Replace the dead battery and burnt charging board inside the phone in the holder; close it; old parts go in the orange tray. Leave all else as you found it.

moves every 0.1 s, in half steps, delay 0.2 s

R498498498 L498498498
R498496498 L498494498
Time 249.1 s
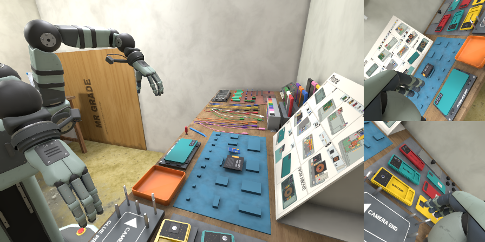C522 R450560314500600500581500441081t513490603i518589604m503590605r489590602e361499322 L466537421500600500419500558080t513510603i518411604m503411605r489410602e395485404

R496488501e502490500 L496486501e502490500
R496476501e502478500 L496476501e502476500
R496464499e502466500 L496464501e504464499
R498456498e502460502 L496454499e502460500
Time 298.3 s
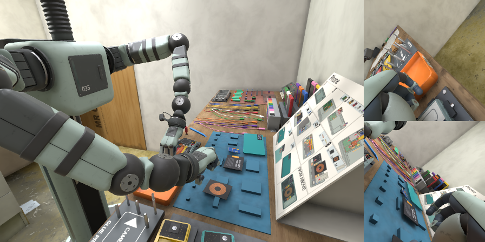C522 R513580355534587536559450564028t513511591i513568592m506537562r492534555e434506303 L483591387497600493539508592030t513491592i513433592m505463562r491466556e497496463

Lt499494496
Lt499494496
L491490490
hold
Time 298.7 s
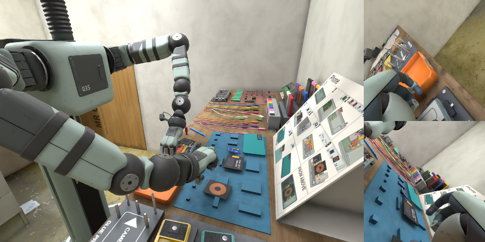C522 R513580356534587536559450564028t513511591i513568592m506537562r492534555e434506303 L483591387497600492539508592029t513489591i513433592m505463562r491466556e497496463

L491492488t499495496
L491492488
hold
hold
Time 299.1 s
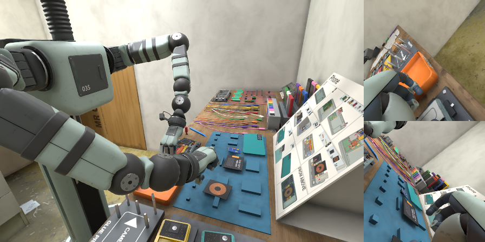C522 R513580356534587536559450564028t513511591i513568592m506537562r492534555e434506303 L483591387497600493538508592028t513489591i513433592m505463562r491466556e497495463

hold
L494494493
L495496497
L496500499t499496496
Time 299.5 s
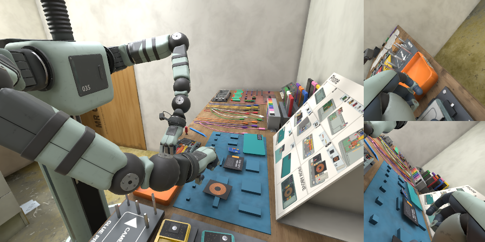C522 R513580356534587536559450564028t513511591i513568592m506537562r492534555e434506303 L483590387496600492539508592027t513488591i513433592m505463562r491466556e497495463

L498502498
L498502498t499499497
L498498500
L498496500t499501498
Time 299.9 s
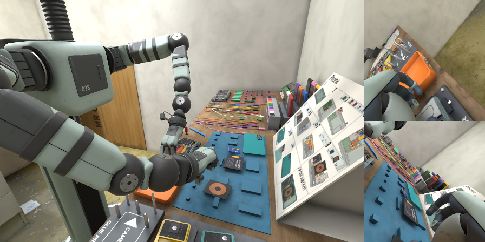C522 R513580355535587536559450564028t513511591i513568592m506537562r492534555e434506303 L484591388496600492539509592024t513485589i513433592m505463562r491466556e497496464

L498492502t499502499
L501484504t499503499
L502478508502496498500t500504500
L506474509505488497500t501504501
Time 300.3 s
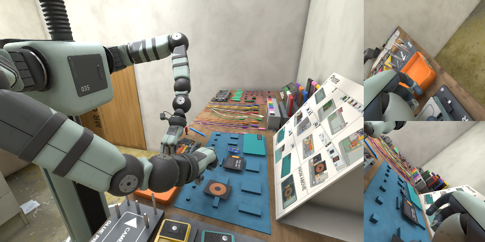C522 R513580355535587536559450563028t513511591i513568592m506537562r492534555e434506303 L484590389496600492539509592025t512485589i513433592m505463562r491466556e497495465

L509472510510480498500
L510474510510478498500
L508480508510480498500
L503488505506488499500
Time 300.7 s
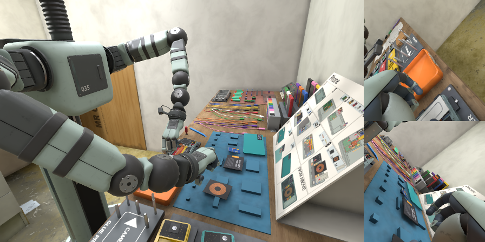C522 R513580355535587536559450563028t513511591i513568592m506537562r492534555e434506303 L486585391499600497528503596028t513489590i513433592m505463562r491466556e496489467

hold
hold
hold
Lt501501503i500497504m500500504
Lt502506509i502490510m499498517
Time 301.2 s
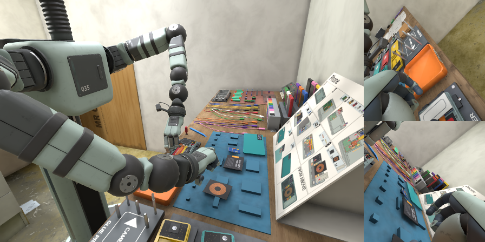C522 R513580355535587536559450563028t513511591i513568592m506537562r492534555e434506303 L487583391500600500522500597028t513489590i513433592m505463562r491466556e495487467

Lt499514513i504483512m499480535
Lt499518509i504482506m500454536
Li505491502m501456523
Lt500508500m501469507
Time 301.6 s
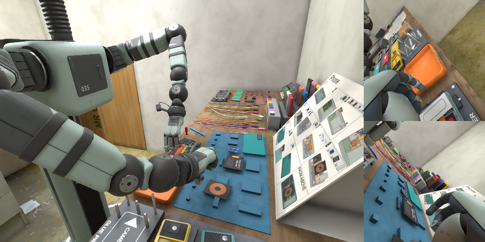C522 R513580355535587536559450563028t513511591i513568592m506537562r492534555e434506303 L487583391500600500523500597061t513502603i516414604m504444599r491466556e495487467

Li503500501m501485500
hold
hold
L503492512500494498500t500499500i500504501m500502500
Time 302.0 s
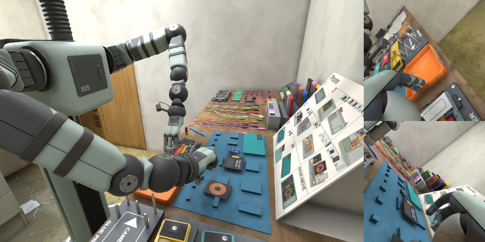C522 R513580355535587536559450563028t513511591i513568592m506537562r492534555e434506303 L487583391500600500523500597080t513510603i520411604m506412605r491466556e495487467

L506488527500488498500t500495501i500508501m500506500
L512490553500480500500t500492501i500510500m500509500
L519496576500470500500t499490501i500510500m500510500
L522498587500464500500t499490500i500510500m500511500e482504590
